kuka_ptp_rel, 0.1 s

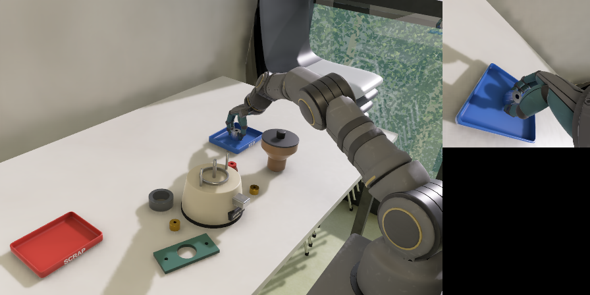R joints 20 62 -27 55 52 37 -43, 618 -310 760, 0 0 -100, 96 -29 0, 27, tips 13 21 104, 20 61 105, 5 60 105. Torso joints 422. Base. Camera 27 594 1334, 50 -71 -50, -79 -61 6

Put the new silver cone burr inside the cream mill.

PTP_REL {A1 -0.06, A2 -0.29, A3 -0.18, A4 -0.10, A5 -0.22, A6 0.38, A7 0.30}
GRIP(12.3)
